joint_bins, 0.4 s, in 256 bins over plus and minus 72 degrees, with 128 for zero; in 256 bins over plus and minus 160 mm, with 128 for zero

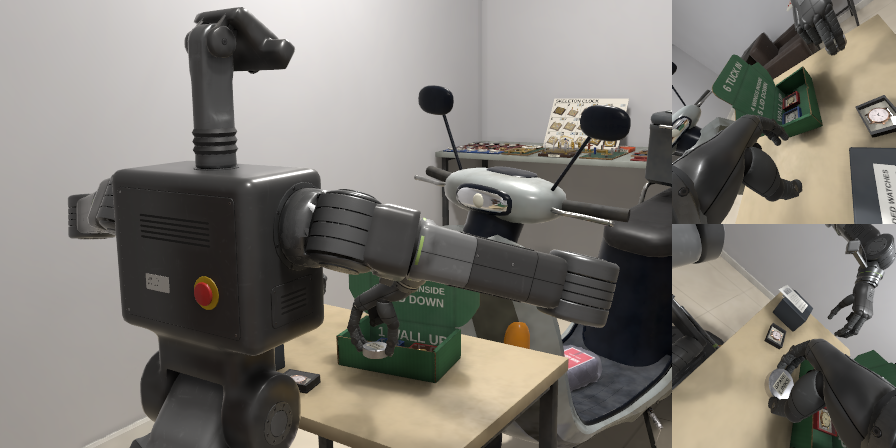R joints 64 54 -78 132 81 -56 -18, 287 -86 888, 0 0 -100, 0 100 0, 41, tips 15 17 124, 24 73 125, 7 74 125, -10 42 56, -22 42 52. L joints 61 67 -69 122 81 -47 -15, 400 181 905, 11 -4 -99, -43 90 -8, 63, tips 15 -8 124, 24 -86 125, 6 -86 125, -10 -41 66, -21 -39 60. Torso joints 294. Base. Camera -787 -795 1407, 79 58 -22, 58 -81 -4

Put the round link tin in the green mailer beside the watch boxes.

132 113 130 106 138 124 114 71 128 128 128 128 128 128 128 128 128 128 128 128 128 128 128 128 128 128 128 128 128 128 169 128 128 128 128 128 128 128 128 128 128 128 128 128 128 128 128 128 128 128
